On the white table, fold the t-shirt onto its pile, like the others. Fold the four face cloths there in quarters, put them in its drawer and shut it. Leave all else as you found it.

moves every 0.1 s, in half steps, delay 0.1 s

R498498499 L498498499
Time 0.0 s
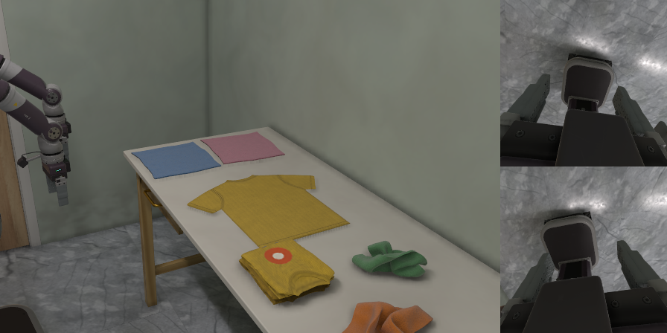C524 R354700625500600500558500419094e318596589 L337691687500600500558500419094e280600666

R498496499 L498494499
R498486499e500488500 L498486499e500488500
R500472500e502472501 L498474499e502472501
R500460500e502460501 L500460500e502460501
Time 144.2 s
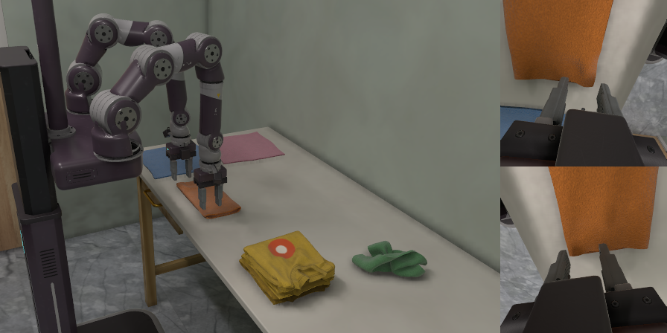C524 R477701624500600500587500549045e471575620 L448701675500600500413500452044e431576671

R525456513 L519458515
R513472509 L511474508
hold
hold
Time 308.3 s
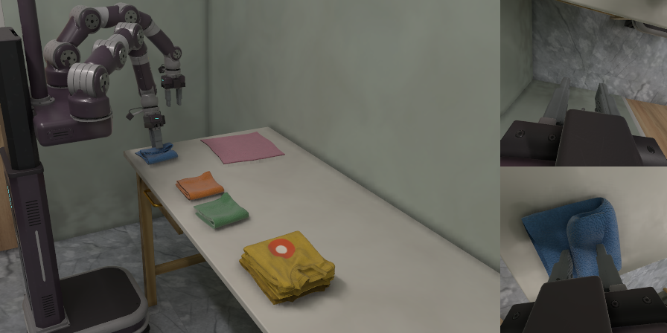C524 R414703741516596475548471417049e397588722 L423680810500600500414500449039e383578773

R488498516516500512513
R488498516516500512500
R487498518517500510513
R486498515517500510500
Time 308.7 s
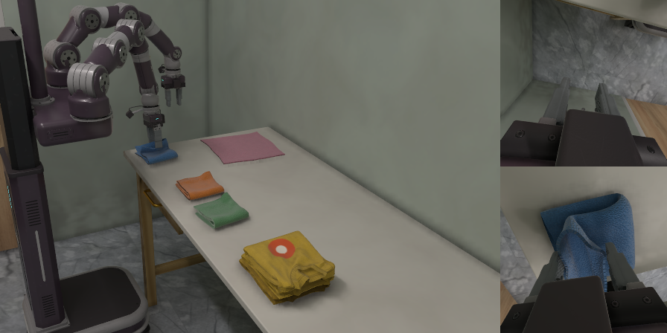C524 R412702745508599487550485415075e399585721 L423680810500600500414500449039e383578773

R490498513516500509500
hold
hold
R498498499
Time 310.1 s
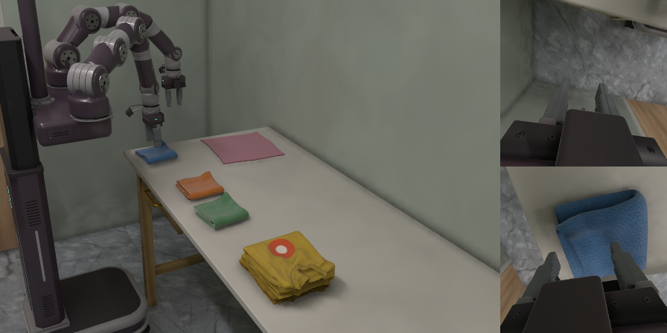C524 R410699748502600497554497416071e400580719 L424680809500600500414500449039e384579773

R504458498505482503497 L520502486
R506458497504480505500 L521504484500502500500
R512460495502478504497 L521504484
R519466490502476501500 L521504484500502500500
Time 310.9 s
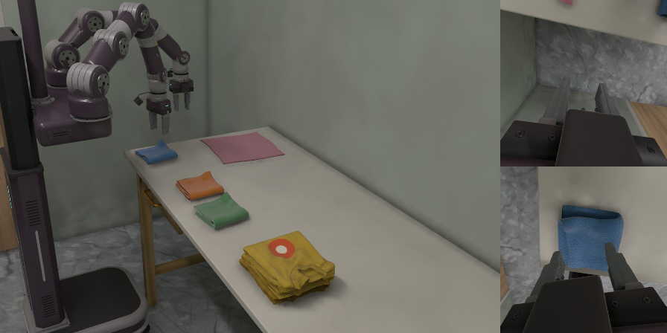C524 R418686745499600501578501437057e405569712 L433683803500600500413500451040e389583770

R556494472501472498496 L525508477500502500500
R564498470499470497500 L525508477500502500500
R566502469499470497496 L523508476
R568506470500470500500 L520510477500502500500
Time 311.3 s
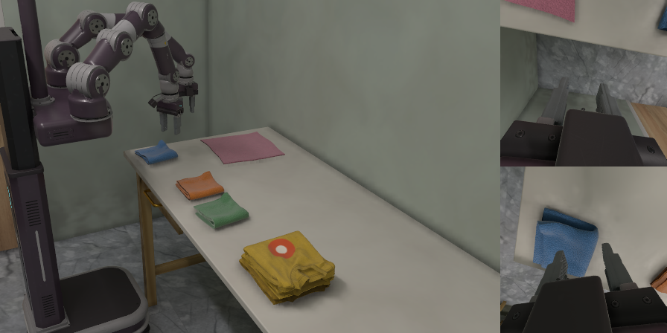C524 R430685740499600501590501456049e412568708 L439685799500600500412500453042e392585768

R570510471500470500496 L521510475500504500500
R570512471499470497500 L521510475
R569514473499470497497 L521512475501502498500
R564514477501468498500 L520512474501502498500
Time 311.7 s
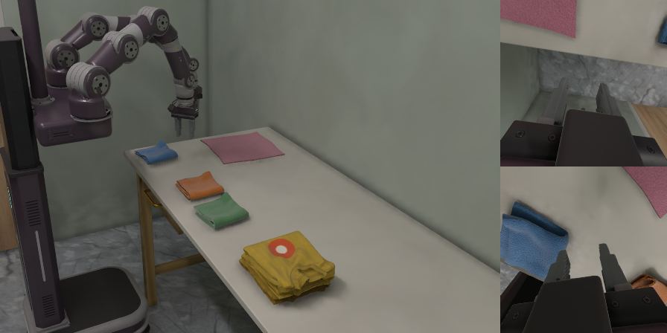C524 R447688733499600501598501480042e425572703 L444688794500600500411500455042e396589765

R560512480501468498500 L519512476500504500500
R558512483499468497500 L520510474
R555512485499470497500 L519510476
R551512488501470498500 L516510477501502498500
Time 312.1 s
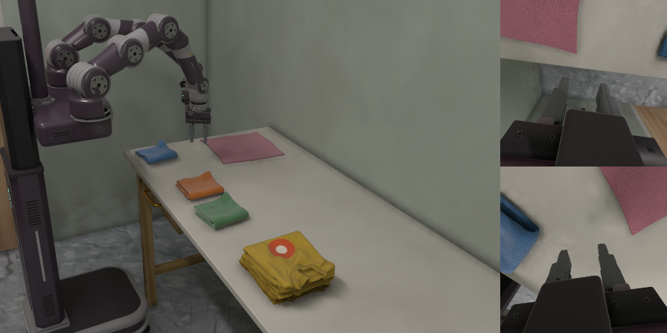C524 R458691730499600501600501500042e430576701 L448690789500600500410500456042e398592763

R550510490501472498500 L516510477
R544508491501474498500 L515510479500502500500
R541508494501474498500 L512510479500504500500
R538508494499474497500 L512510479
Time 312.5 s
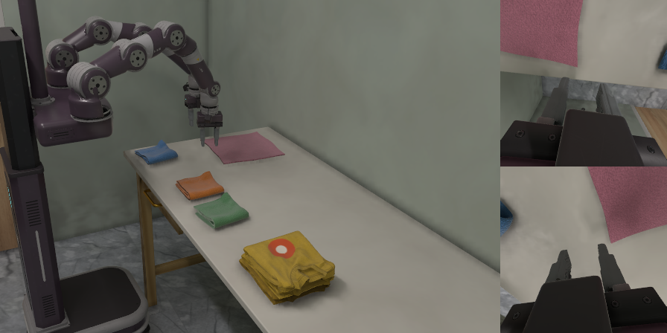C524 R469694728499600501598501521042e436582698 L451693785500600500409500458042e400594760

R537508496499476497500 L513508482
R533508496501480498500 L512506484
R528506495501482498500 L509506484500502500500
R516502496 L503504490
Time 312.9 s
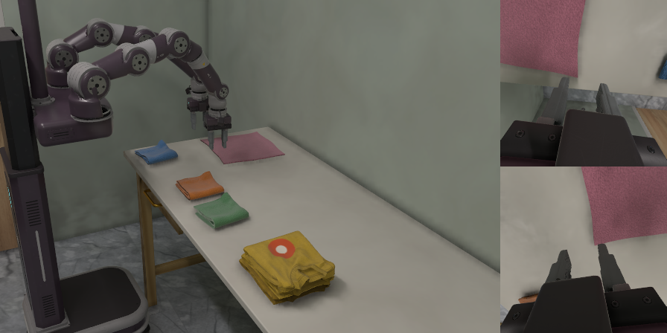C524 R476696728499600501593501537042e440587697 L454695781500600500409500459042e402597758

L500500496
R500498500
R498498499500500500500
R498498499
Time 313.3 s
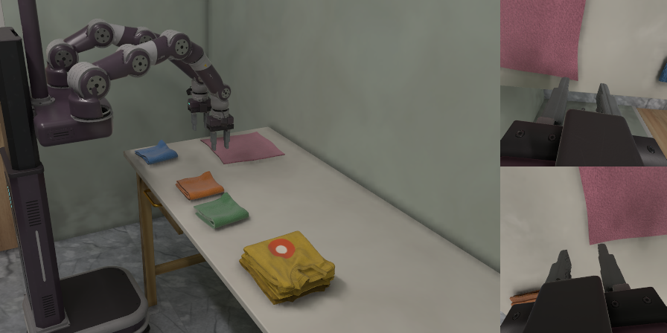C524 R478696727499600501592500540042e441589696 L455696781500600500409500460042e403598758

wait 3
L496498500
R497498501
hold
hold
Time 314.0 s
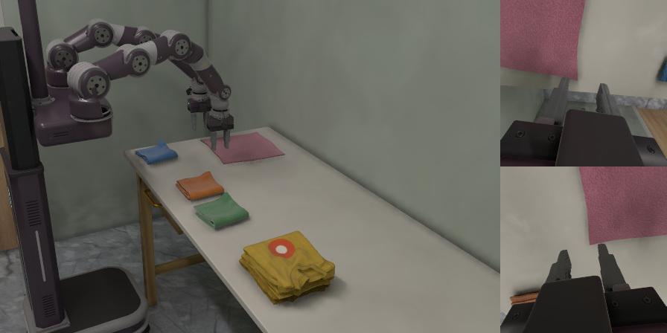C524 R478696728499600501592500540042e441589696 L455696781500600500409500460042e403598758

hold
B504500499
B513500495
B521500492
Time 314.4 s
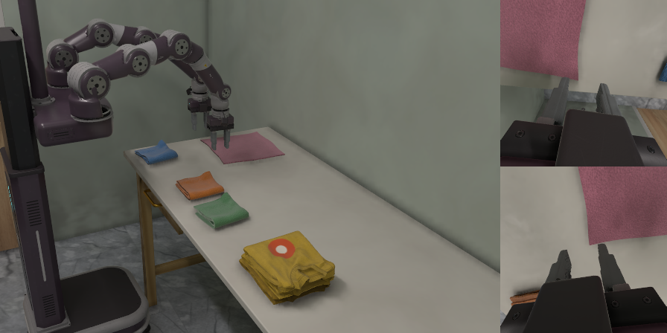C524 R479696728499600501592500540042e441589696 L455695781500600500408500460042e403598758

B522500492
B513500495
hold
hold
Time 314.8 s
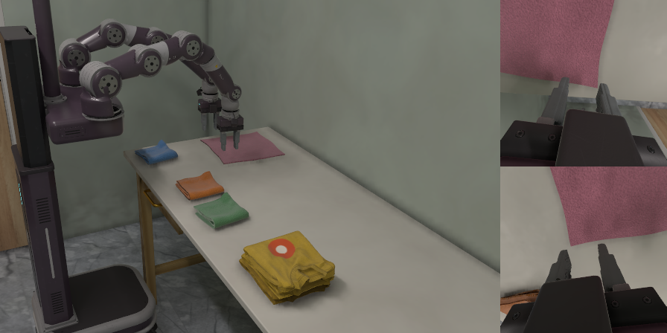C524 R487697730498600501592501538042e448589698 L465697783499600500408499461042e411598761

hold
hold
hold
hold
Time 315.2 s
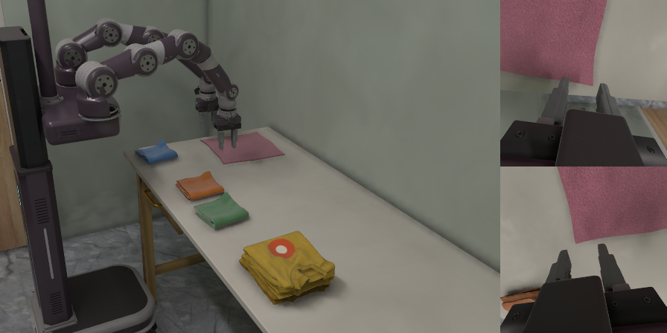C524 R485696729499600501592500538042e448589698 L463696782500600500408500461042e411598760

hold
hold
hold
hold
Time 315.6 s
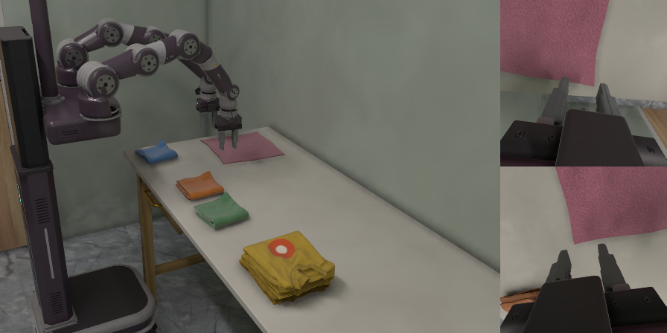C524 R486696729499600501592500538042e448589698 L463696782500600500408500461042e411598761

R500512504500498500500 L498514504500498500500
R498526508500496500500 L497526505
R497532510498496499500 L496532507500496500500
R499532511499496497500 L496532507
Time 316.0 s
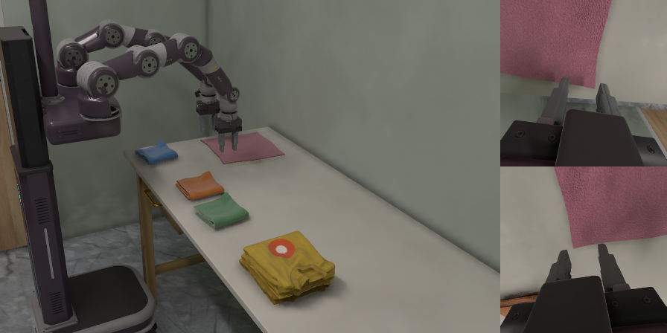C524 R486701730499600500592501540042e448593699 L463700783499600500408500460042e411602761

R499530511501496498500 L496532507501496498500
R497528510500496500500 L494530506
R497522505 L496522503500498500500
R499516502 L497514501
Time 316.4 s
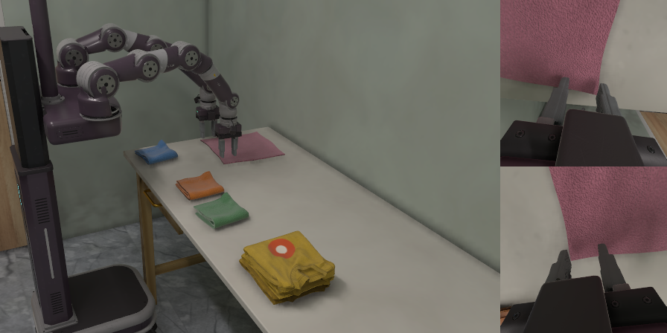C524 R486706732499600500591501542042e448599701 L463707785500600500409500458042e412607762

R498512499501500498500 L498510499
R498510499 L498510499
R498510499 L499510497
R499510497 L496510498
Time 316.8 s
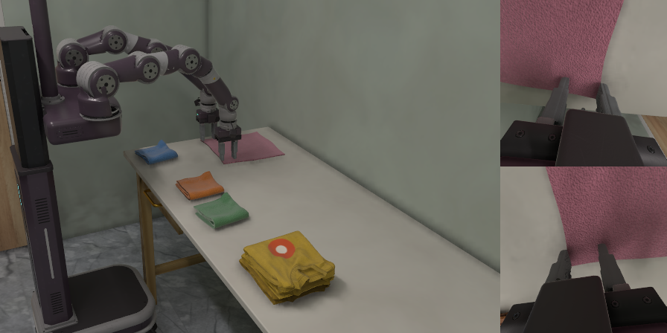C524 R486709733500600500591500542042e448602701 L463709785500600500409500458042e412610763

R499510497 L498510499
R498510499500500500494 L498508499501500498493
R500506500 L500506500
R502504501500500500494 L500506500500500500494
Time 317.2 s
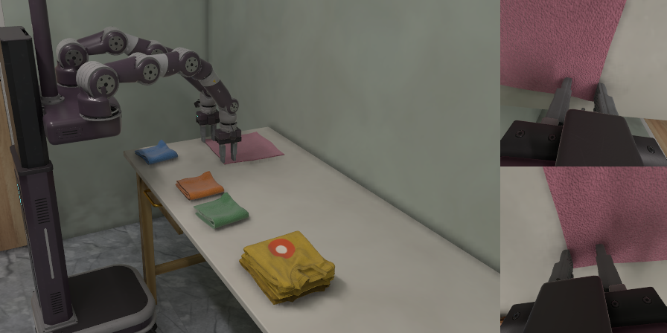C524 R486711733500600500591500542036e448604701 L463711785500600501409501458035e412612763

R504504502 L502506501
R504502502500500500493 L502506501499500502493
L502506501
R503504499500500500494 L502506501500500500493
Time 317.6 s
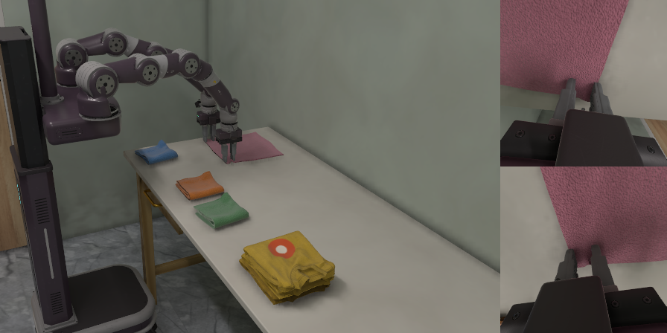C524 R487711733500600500591500542024e448606701 L464711785500600500409500458024e412613763

R503504499 L502506501
R503502499500500500493 L502506501500500500492
R504504500
L500506500
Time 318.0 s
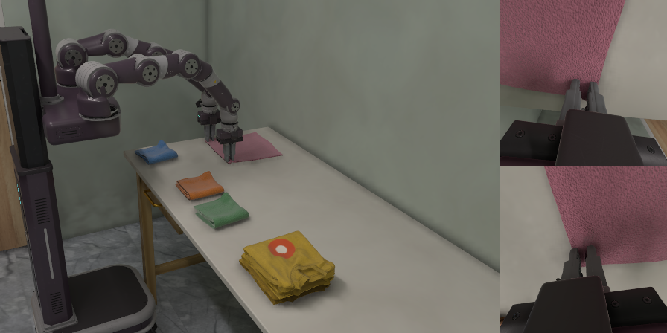C524 R487711733500600500591500542012e448606701 L465711786500600500409500458013e412614763

hold
hold
R501504498500500500496 L500506500500500500495
hold
L499506502
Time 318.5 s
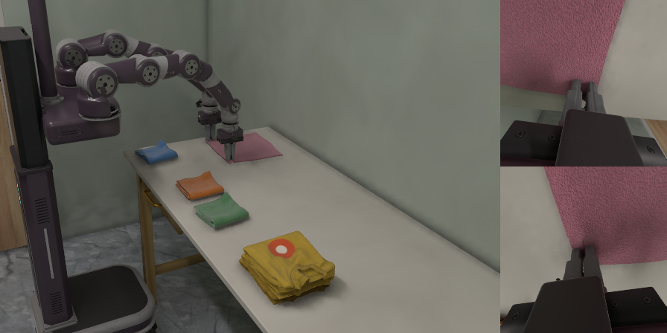C524 R488711734500600500591500542007e449607701 L465711786500600500409500458010e412615763

hold
L497506501500500500495
hold
hold
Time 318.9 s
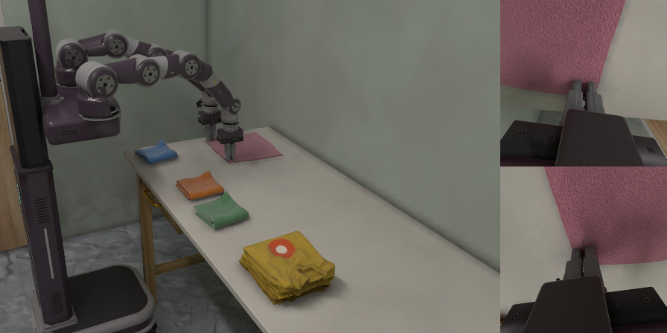C524 R488711734500600501591500542007e449607701 L465711786500600500409500458008e412615763

hold
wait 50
R498490495 L495494497501500498500
R497478494501500498500 L492480493
R495466493502498496495 L489468491503500499500
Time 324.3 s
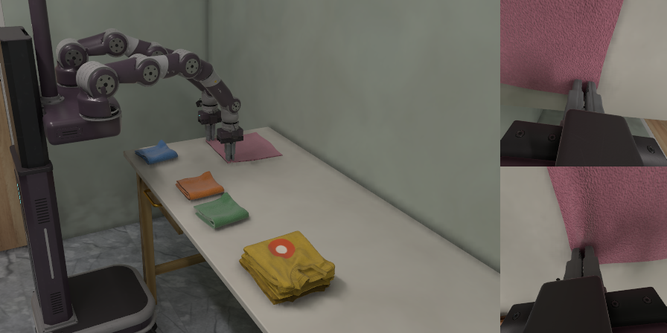C524 R488709733500600501591499542007e449604701 L465709785501600500409501458004e412611763

R493460492500498496500 L489462491504498497500
R493456492500498496500 L490456490502498496500
R491456491502500496500 L488454489502498496500
R491454491502500496500 L489452487502498496500
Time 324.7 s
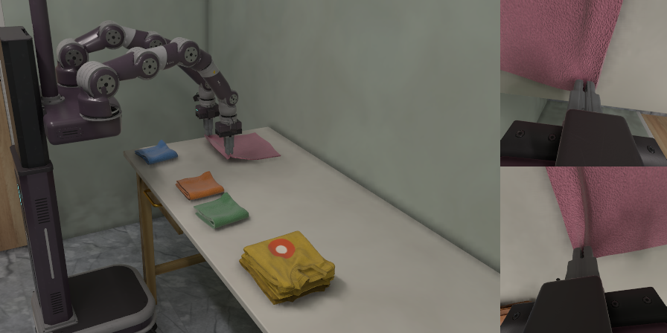C524 R486701732503600502590496543003e447593700 L463701783504600502410504457004e410600761

R492452489502498496500 L487450486502498496500
R491450488 L485450485
R490450485501498498500 L486450483501500498500
R489448483501498498500 L486448481501500498500
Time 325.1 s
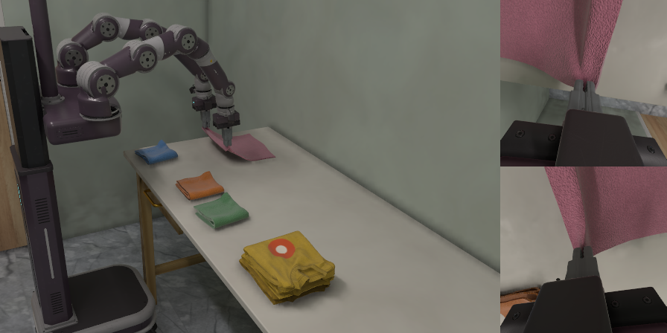C524 R485691730506600504589493544003e445582698 L460691781506600503411507456004e408588759

R488448480501498498500 L484446480501498498500
R487448479500498496500 L481446476501498498500
R487448479 L481448476501498498500
R487448479501498498500 L481450476501498498500
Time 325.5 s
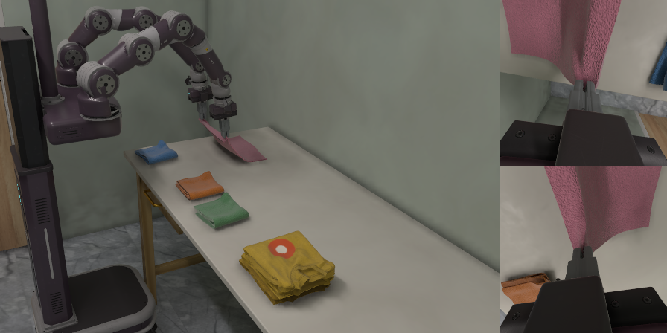C524 R483681726508600505589491545003e443573695 L457681776508600504411509455004e404579756

R486450476501498498500 L480450475502498496500
R482450474502498496500 L479450472
R481450471 L477450471501498498500
R481452471 L477452471500498500500
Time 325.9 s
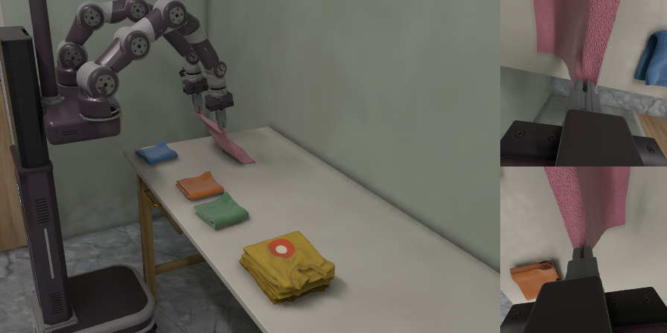C524 R479669720510599506588488546003e437560689 L453669770511599506412512454004e397566751

R481456473497498501500 L477456471499498502500
R481458473496498503500 L477458471498498504500
R481458473497498505500 L474458472497498505500
R479460472497498505500 L474460472497498505500
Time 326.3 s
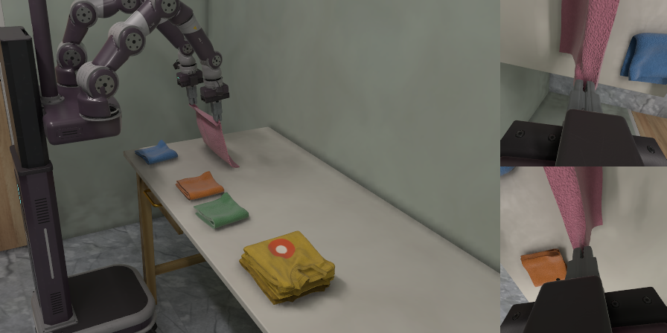C524 R475660715508600505588490547003e433552684 L448660764509599505413510453004e391558747

R479462472497498505500 L477462471497498505500
R481466473495498504500 L479466472497498505500
R480468475 L478466474497498505500
R481470476498498504500 L477470476
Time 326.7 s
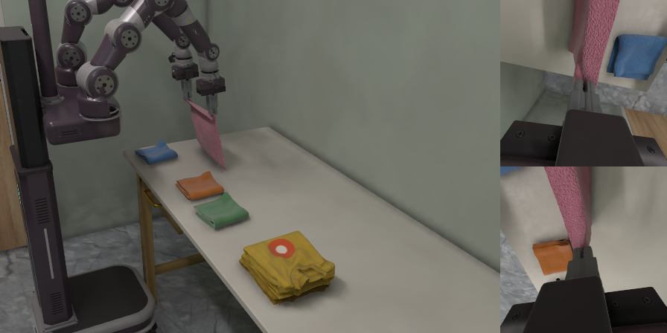C524 R471653709506600503587493548003e428546679 L443653759506600503413507451004e387553743

R481470476498498504500 L479470477498498504500
R482472479498498504500 L480474478498498504500
R485476482496498503500 L483478481498500504500
R490486490 L488486489498500504500
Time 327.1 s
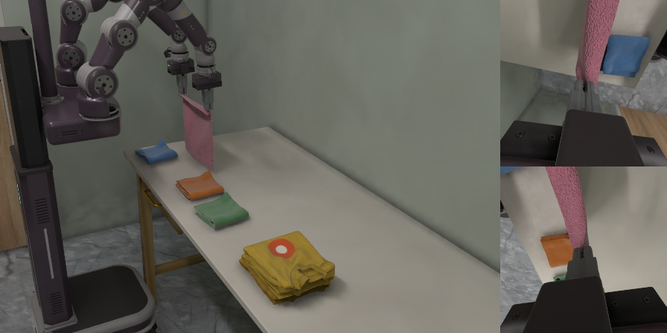C524 R468648705504600502587496550003e424542675 L439648754504600502413505450004e382549741

hold
hold
hold
hold
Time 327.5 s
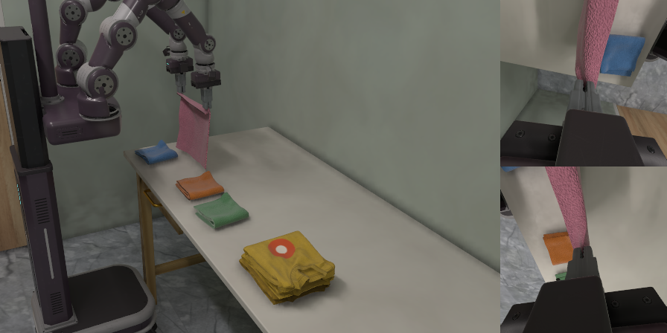C524 R467647705503600502587496550003e424542675 L439647754503600502413503450004e382549741

hold
L498498499
hold
hold
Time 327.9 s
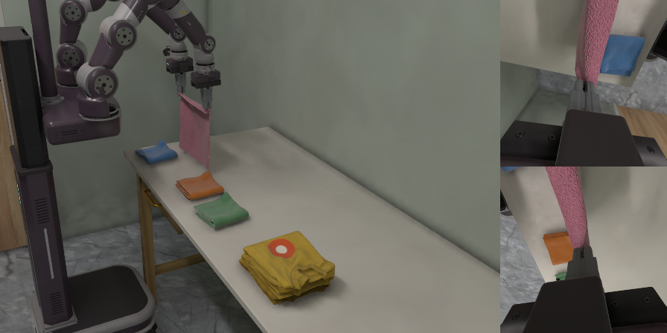C524 R467647705503600502587496550003e424542675 L439647754503600502413503450004e382549741

hold
hold
hold
hold
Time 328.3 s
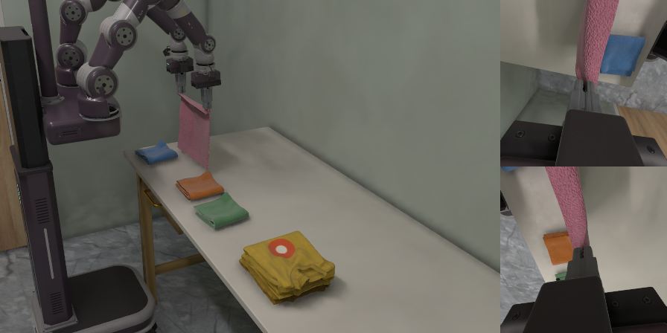C524 R467647705503600502587496550003e424542675 L439647754503600502413503450004e382549741

hold
hold
hold
hold
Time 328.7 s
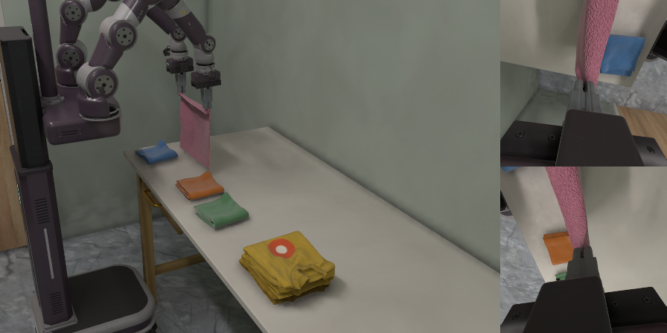C524 R467647705503600502587496550003e424542675 L439647754503600502413503450004e382549741

hold
hold
hold
hold
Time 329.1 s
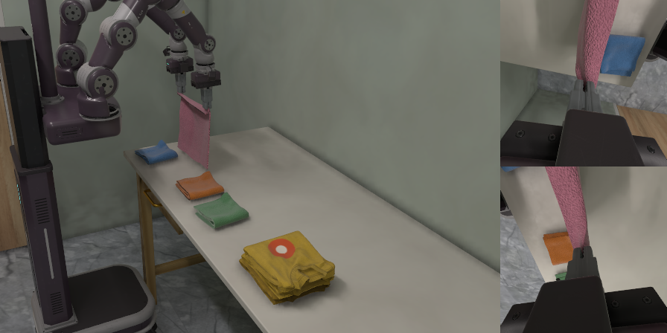C524 R467647705503600502587496550003e424542675 L439647754503600502413503450004e382549741

hold
hold
hold
hold
